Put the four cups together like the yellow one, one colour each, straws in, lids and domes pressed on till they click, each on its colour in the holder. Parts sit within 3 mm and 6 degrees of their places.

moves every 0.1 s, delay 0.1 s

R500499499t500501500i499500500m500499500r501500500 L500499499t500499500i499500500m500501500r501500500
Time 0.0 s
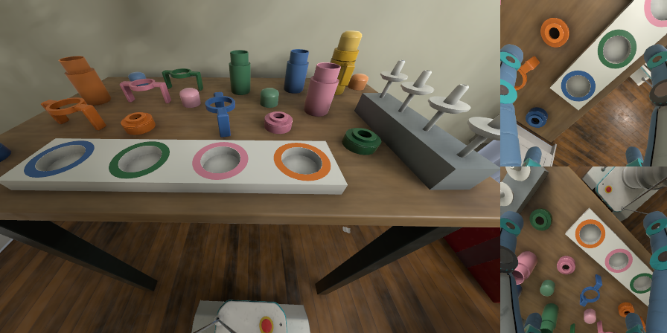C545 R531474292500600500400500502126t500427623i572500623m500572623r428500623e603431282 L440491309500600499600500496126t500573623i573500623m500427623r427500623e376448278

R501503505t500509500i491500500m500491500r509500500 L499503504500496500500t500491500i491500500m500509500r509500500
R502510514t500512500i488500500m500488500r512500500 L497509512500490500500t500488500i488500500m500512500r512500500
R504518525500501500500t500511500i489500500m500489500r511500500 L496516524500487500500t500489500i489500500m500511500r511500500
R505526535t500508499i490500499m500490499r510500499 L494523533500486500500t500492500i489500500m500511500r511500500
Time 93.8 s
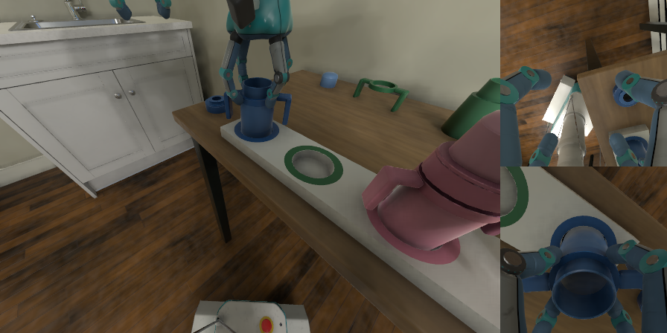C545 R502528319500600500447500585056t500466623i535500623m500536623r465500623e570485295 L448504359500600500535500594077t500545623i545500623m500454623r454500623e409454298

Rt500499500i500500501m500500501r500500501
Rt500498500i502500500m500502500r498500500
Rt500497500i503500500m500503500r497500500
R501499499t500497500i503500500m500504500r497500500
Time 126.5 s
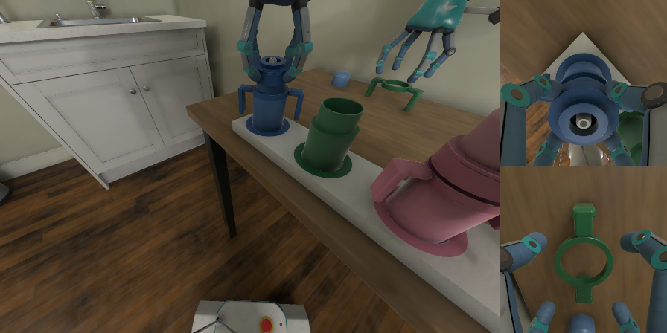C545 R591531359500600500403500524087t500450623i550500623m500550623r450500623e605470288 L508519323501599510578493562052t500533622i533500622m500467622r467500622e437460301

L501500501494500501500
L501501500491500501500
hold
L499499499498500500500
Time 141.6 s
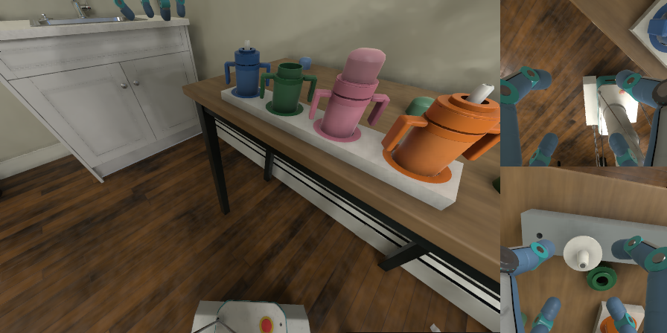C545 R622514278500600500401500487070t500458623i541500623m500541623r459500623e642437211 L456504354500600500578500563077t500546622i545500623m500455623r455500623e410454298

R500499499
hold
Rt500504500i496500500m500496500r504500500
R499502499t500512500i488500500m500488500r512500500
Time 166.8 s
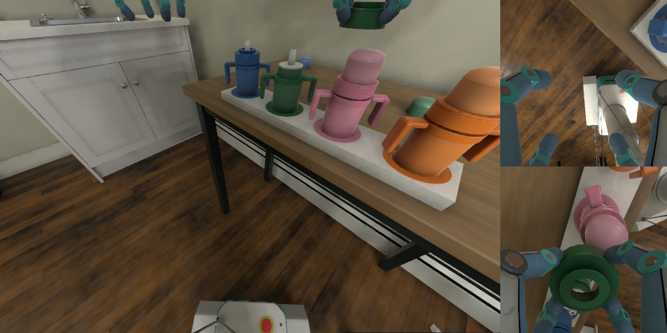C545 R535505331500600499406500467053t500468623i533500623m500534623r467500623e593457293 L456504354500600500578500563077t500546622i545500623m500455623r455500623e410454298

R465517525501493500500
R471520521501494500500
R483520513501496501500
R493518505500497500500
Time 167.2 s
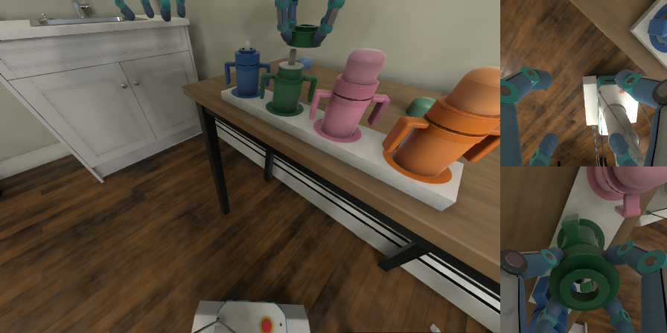C545 R520513342500600500409500458053t500468623i533500623m500534623r467500623e577462297 L456504354500600500578500563077t500546622i545500623m500455623r455500623e410454298

R499510501
R500502499501500500500
hold
hold
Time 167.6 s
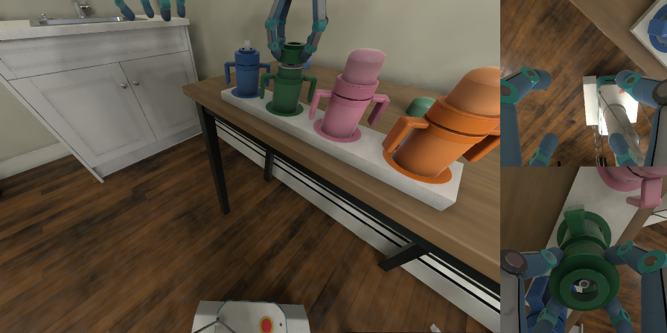C545 R519517342500600500410500456053t500468623i533500623m500534623r467500623e576464297 L456504354500600500578500563077t500546622i545500623m500455623r455500623e410454298

R501501499502500505500
R502504499503500509500
R503504499503500507500
R501503499502500503500
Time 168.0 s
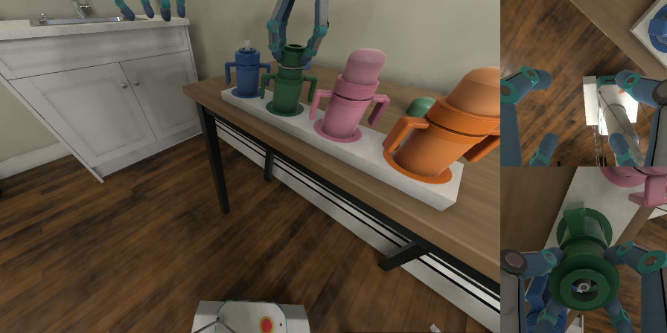C545 R520519342492600503410494456053t500468623i533500623m500534623r467500623e582466296 L456504354500600500578500563077t500546622i545500623m500455623r455500623e409454298

hold
R498500499
R498499500499500500500
R498499500499500498500
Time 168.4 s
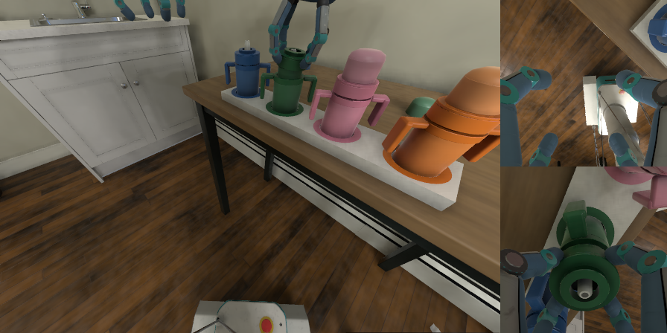C545 R519520342491599504410493456053t500468623i533500623m500534623r467500623e582467296 L456504354500600500578500563077t500546622i545500623m500455623r455500623e410454298

R498500500498500494500
R498501499497500492500
R499500499498500494500
hold
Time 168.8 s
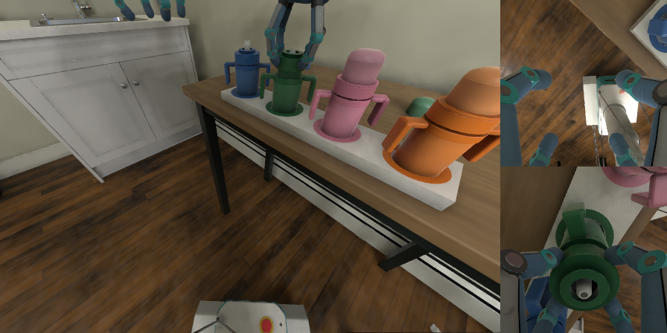C545 R519521343499600500410499456053t500468623i533500623m500534623r467500623e576466297 L456504354500600500578500563077t500546622i545500623m500455623r455500623e410454298

hold
hold
R500503499e499499501
R501507499
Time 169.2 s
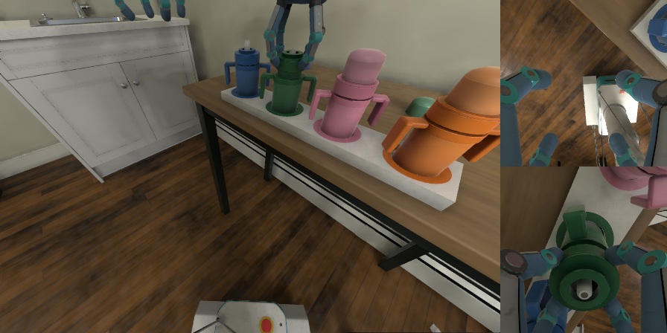C545 R519521343500600500410500456053t500468623i533500623m500534623r467500623e576465297 L456504354500600500578500563077t500546622i545500623m500455623r455500623e410454298

R501508499
R500507499
R500508499
R500510499
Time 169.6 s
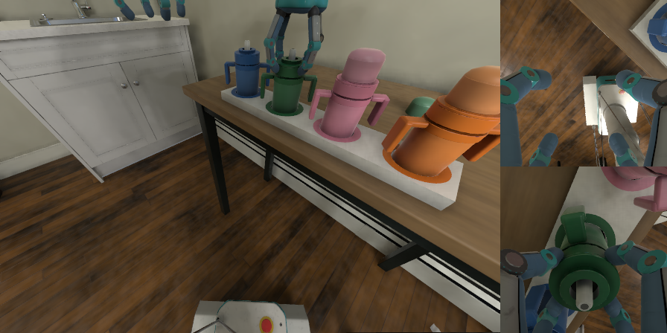C545 R519524343500600501410500456053t500468623i533500622m500534622r467500623e576467297 L456504354500600500578500563077t500546622i545500623m500455623r455500623e410454299

R500510499
hold
R501505499
R501500499
R500496499
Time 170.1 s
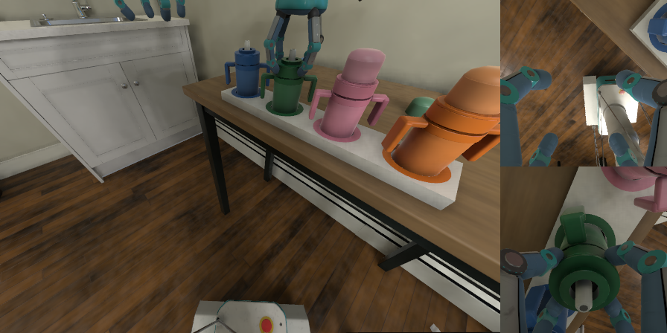C545 R519523343500600500410500456053t500468622i533500622m500534622r467500623e576466297 L456504354500600500578500563077t500546622i545500623m500455623r455500623e410454298

R500493499
R500493499
hold
hold
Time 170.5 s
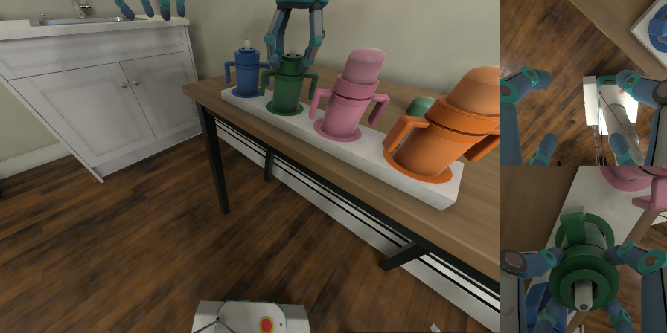C545 R519522342500600500410500456053t500468622i533500622m500534622r467500623e576466297 L456504354500600500578500563077t500546622i545500623m500455623r455500623e410454298

hold
R500501499t500514495i480500493m500479493r521500493
R500503499t500501500i499500500m500499500r501500500
R500502499t500499500i501500500m500501500r499500500
Rt500498500i502500500m500502500r498500500
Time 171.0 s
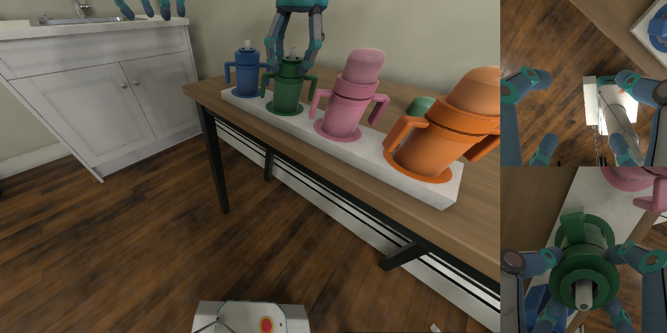C545 R519523342500600500410500456057t500466623i535500623m500536623r465500623e576466297 L456504354500600500578500563077t500546622i545500623m500455623r455500623e410454298

R500498499t500497500i503500500m500503500r497500500
R500495499t500492500i507500500m500507500r492500500
R500486499t500489500i510500500m500510500r490500500
R501478499t500492500i508500500m500508500
R508474499
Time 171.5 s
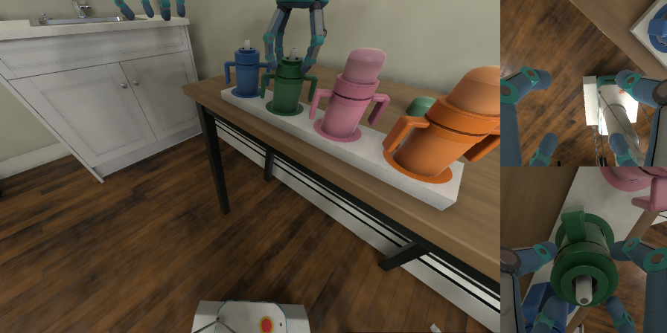C545 R519519343500600500410500456073t500457623i543500623m500543623r458500623e576464297 L456504354500600500578500563077t500546622i545500623m500455623r455500623e410454298

R517474499
R531481499
R543490500500501500500e536493492
R549498500
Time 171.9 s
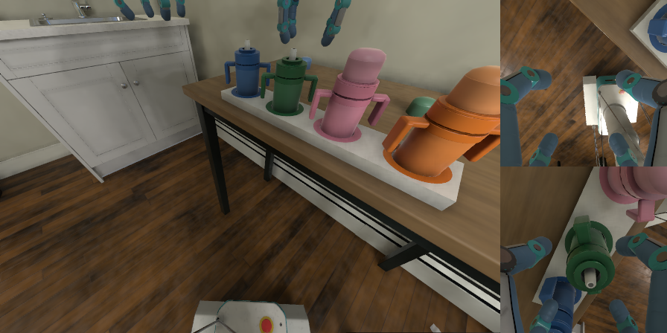C545 R530511343500600500410500457078t500455623i545500623m500546623r455500623e588460295 L456504354500600500578500563077t500546622i545500623m500455623r455500623e410454298

R551503500500501500500
R551508500500502500500
R551511500
R550512500500501500500
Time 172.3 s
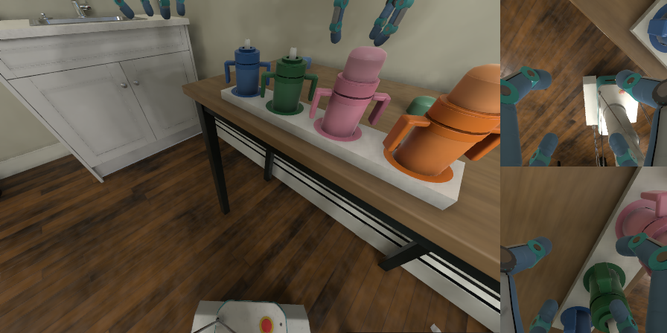C545 R552513343500600500409500459078t500455623i545500623m500546623r455500623e604461289 L456504354500600500578500563077t500546622i545500623m500455623r455500623e410454298

R549513500500501500500e528505484
R549515500500501500500e526503483
R549516501500502500500
R548518501
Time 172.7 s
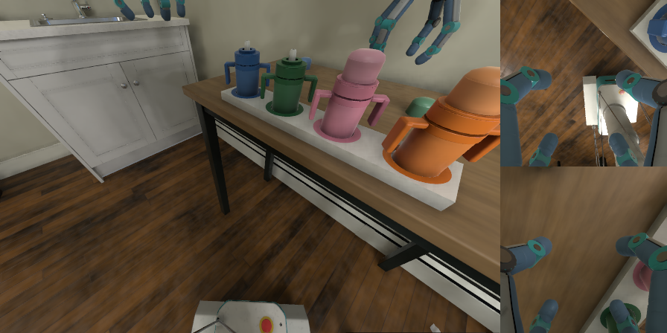C545 R574520344500600500408500460078t500455623i545500623m500546623r455500623e615464282 L456504354500600500578500563077t500546622i545500623m500455623r455500623e410455298

R547519501
R546519500500501500500
R543519500501502500500
R532517500
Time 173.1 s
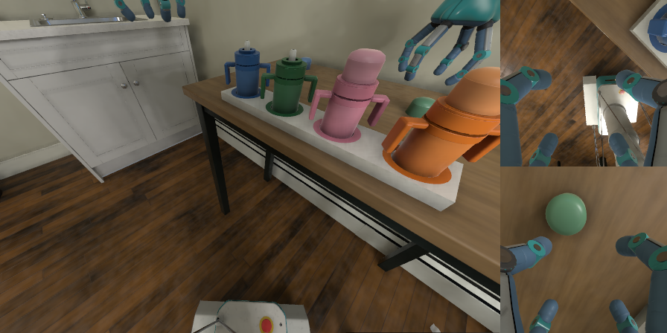C545 R595529344499600500407499462078t500455623i545500623m500546623r455500623e622468276 L456504354500600500578500563077t500546622i545500623m500455623r455500623e410455298

R520513500500501499500
R509506500
hold
hold
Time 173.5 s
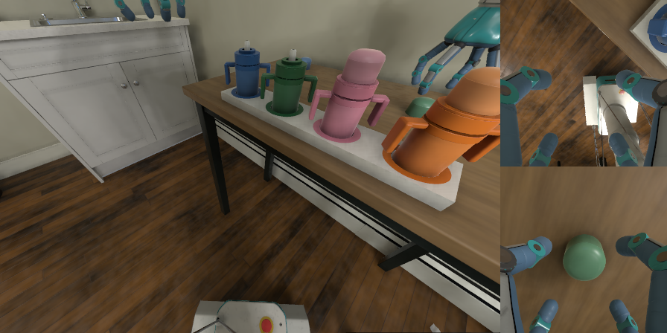C545 R603535345500600500407500463078t500455623i545500623m500546623r455500623e623470275 L456504354500600500578500563077t500546622i545500623m500455623r455500623e410454298

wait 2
R500502499t500504500i495500500m500496500r504500500
R499506499t500505500m500495500r505500500
R499510499m500495500r505500500
R500512499t500505500i495500500m500495500r505500500
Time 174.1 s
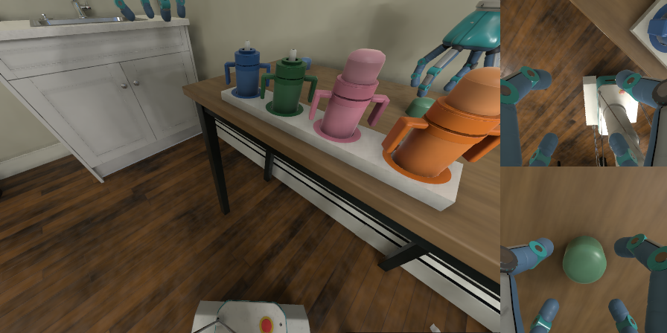C545 R602537345500600500407500463071t500458623i542500623m500543623r458500623e622472276 L456504354500600500578500563077t500546622i545500623m500455623r455500623e410454298

R500513499t500505500i495500500m500495500r505500500
R500512499m500495500r505500500
R500510499t500505500i496500500m500495500r505500500e499502500
R500507499t500505500i496500500m500495500r505500500
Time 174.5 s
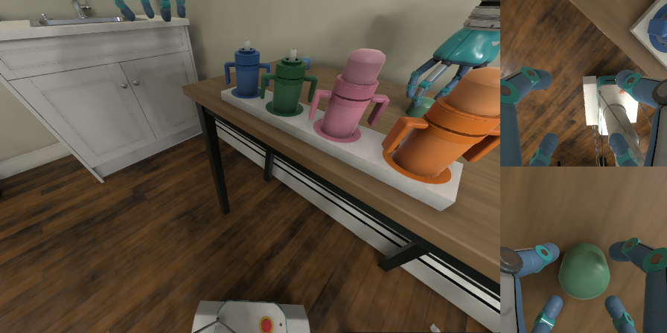C545 R603543344500600500407500463061t500463623i537500623m500538623r463500623e622474276 L456504354500600500578500563077t500546622i545500623m500455623r455500623e410455298

R500503500i496500500m500495500r505500500
R500502499t500504500i496500500m500495500r505500500
Rt500504500i496500500m500495500r505500500
Rt500504500i496500500m500495500r505500500
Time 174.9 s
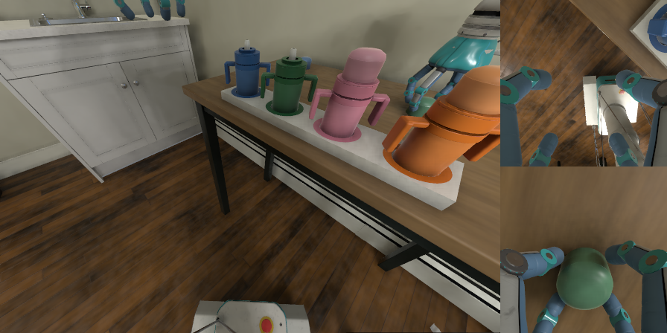C545 R602545345500600500407500463050t500469623i533500623m500532623r468500623e621474276 L456504354500600500578500563077t500546622i545500623m500455623r455500623e410454298

Rt500504500i496500500m500495500r505500500
Rt500504500i496500500m500498500r505500500
R500497500t500499500i496500500m500501500r500500499
R499490499t500505499i494500499m500492498r508500498
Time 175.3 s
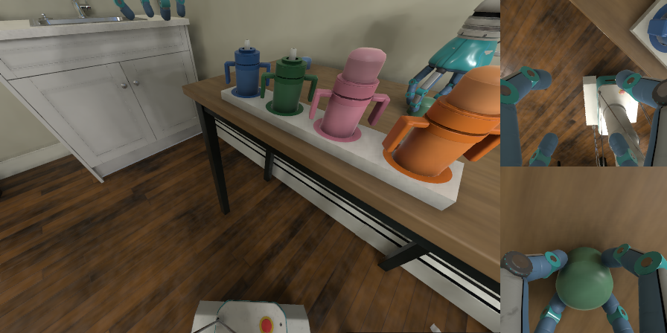C545 R603545345500600500407500463045t500472623i530500623m500530623r471500624e621474276 L456504354500600500578500563077t500546622i545500623m500455623r455500623e410454298

R497482499t500515494i480500492m500477491r523500490
R487472499t500525488i468500483m500465481r535500481
R474465498t500527486i465500479m500463478r537500478
R464465498
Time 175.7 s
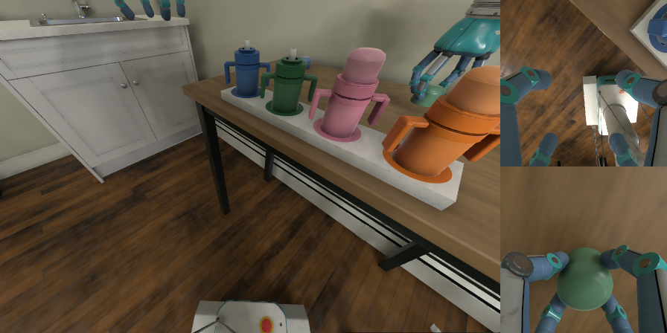C545 R595532344500600500407500463039t500474622i527500622m500527622r473500623e622469277 L456504354500600500578500563077t500546622i545500623m500455623r455500623e410454298

R457468498t500525487m500465479
R453471498t500524487
R451473498i466500481e481488515
R450476497e479488515
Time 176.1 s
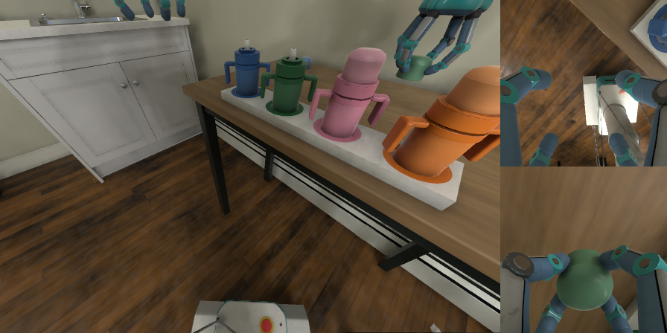C545 R576521344500600500407500463039t500475622i527500622m500527622r474500623e615464282 L456504354500600500578501563077t500546622i545500623m500455623r455500623e410454298

R450478498e476491515
R449480498e472494517
R449481498500501501500e470494517
R449483497e466493517
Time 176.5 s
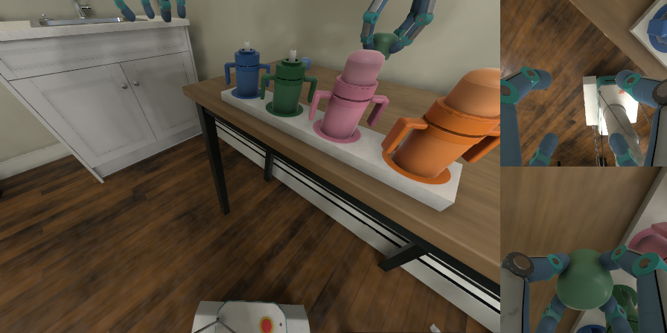C545 R554512343500600500407500464039t500475622i527500622m500527622r474500623e603460289 L456503353500600499578501563077t500546622i545500623m500455623r455500623e410454298

R448483498500500500500e463490515
R447486498e461493513
R447492498
R453496499
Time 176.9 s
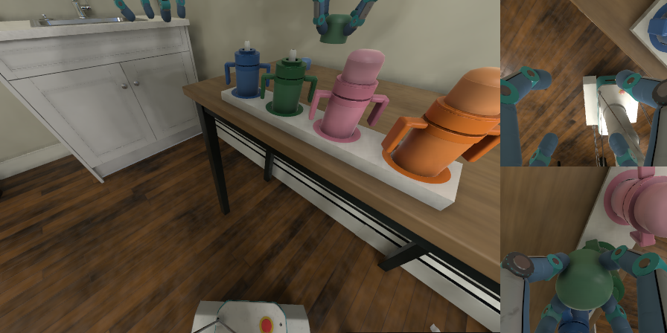C545 R531508343500600500407500464039t500475622i527500622m500527622r474500623e586458295 L456504353500600500578501563077t500546622i545500623m500455623r455500623e410454298

R462502498
R477510498
R491515499
R499510500
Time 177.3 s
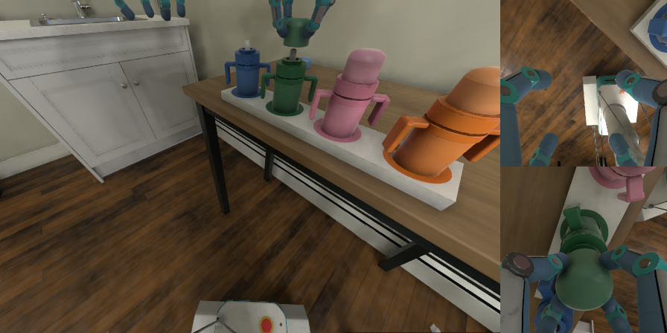C545 R519512342500600500407500464039t500474622i527500622m500527622r474500623e576460297 L456504354500600500578500563077t500546622i545500623m500455623r455500623e410454298

hold
hold
R502501498503500506500
R504505498505500510500
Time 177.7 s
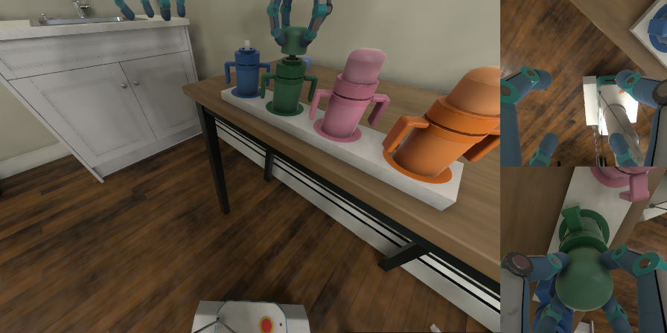C545 R519513342496600502407497464040t500474622i527500622m500527622r474500623e579462297 L456504354500600500578500563077t500546622i545500623m500455623r455500623e410454298

R505505498504500508500
R501503498
R498501499500500501500
R497500500
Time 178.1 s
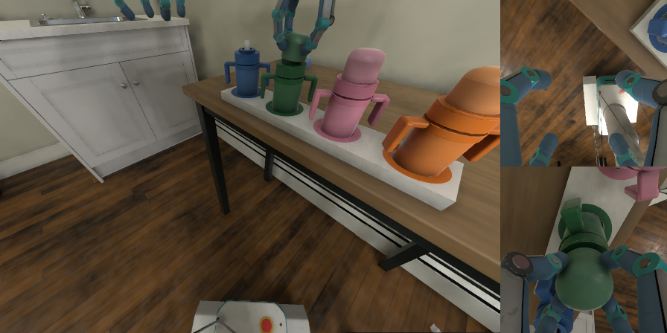C545 R520515342489599505407491464041t500474622i527500622m500527622r474500623e584464296 L456504354500600500578500563077t500546622i545500623m500455623r455500623e410454298

R498500501
R498499500499500498500
R498500500497500493500
R498501500496500490500
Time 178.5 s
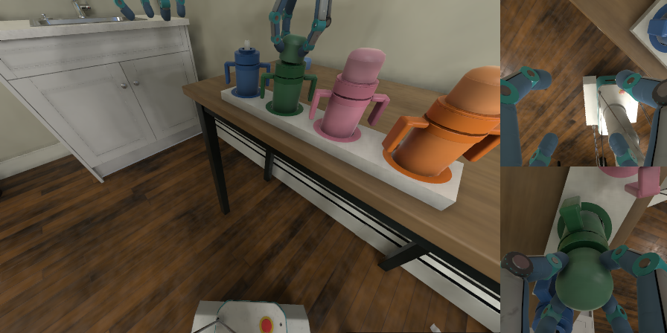C545 R519516343493600503407495464041t500474622i527500622m500527622r474500623e580464296 L456504354500600500578500563077t500546622i545500623m500455623r455500623e409454298

R498500500497500493500
hold
hold
R501502498
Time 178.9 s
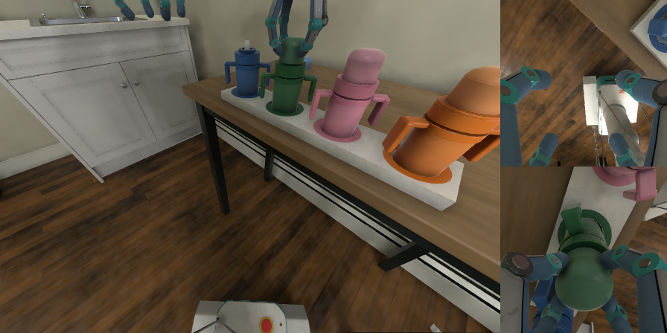C545 R519516343500600500407500464041t500474622i527500622m500527622r474500623e576463297 L456504354500600500578500563077t500546622i545500623m500455623r455500623e410454298

R501506498
R501508499
R501511499
R501511499
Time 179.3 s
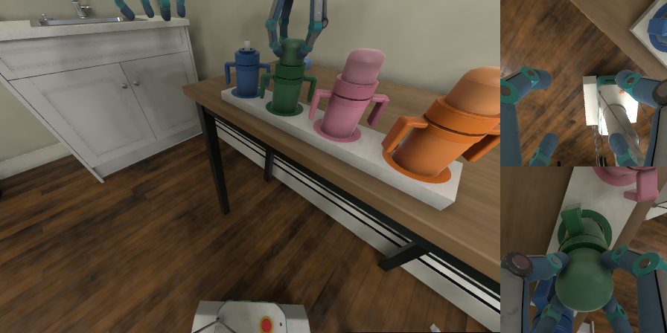C545 R519517343499600501407500464041t500474622i527500622m500527622r474500623e576464297 L456504354500600500578500563077t500546622i545500623m500455623r455500623e410454299

hold
R502506499
R501501499e500496500
R501497499e500495500
R501494499
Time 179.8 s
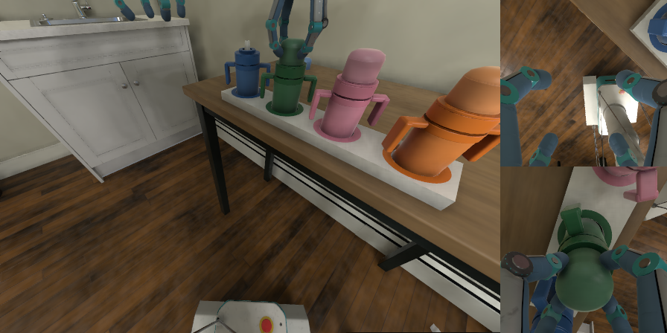C545 R519517343500600500407500464041t500474622i527500622m500527622r474500623e576463297 L456504354500600500578500563077t500546622i545500623m500455623r455500623e410454298

hold
R500495499
R500497499
hold
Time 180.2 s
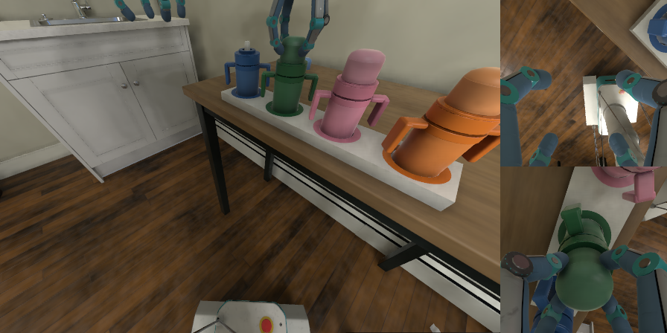C545 R519516343500600500407500464041t500474622i527500622m500527622r474500623e577462297 L456504354500600500578500563077t500546622i545500623m500455623r455500623e410454298

R500499499t500520491i473500487m500472486r529500485
R500501499t500507498i490500497m500489497r511500497
R500503499t500499500i501500500m500501500r499500500
R500502499t500498500i502500500m500502500r498500500
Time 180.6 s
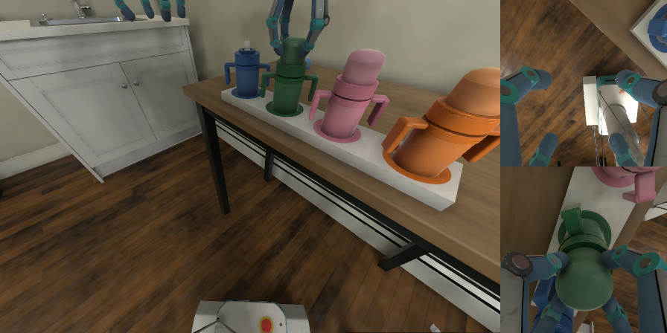C545 R519517343500600500407500464043t500472623i529500622m500529623r472500623e577463297 L456504354500600500578500563077t500546622i545500623m500455623r455500623e410454298

Rt500497500i503500500m500503500r497500500
R500499499t500496500i503500500m500503500r497500500
R500496499t500490500i510500500m500510500r489500500
R500487499m500508500r490500500
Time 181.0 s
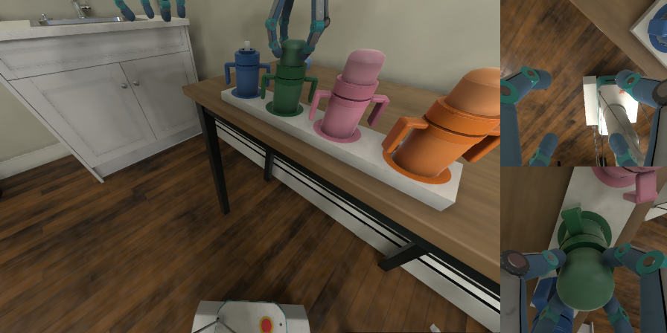C545 R519517342500600500407500464053t500467623i533500623m500533623r468500623e577463297 L456504354500600500578500563077t500546622i545500623m500455623r455500623e410454298

R503477499i506500500
R513470498m500503500
R524469498i501500501r499500500
R537475498
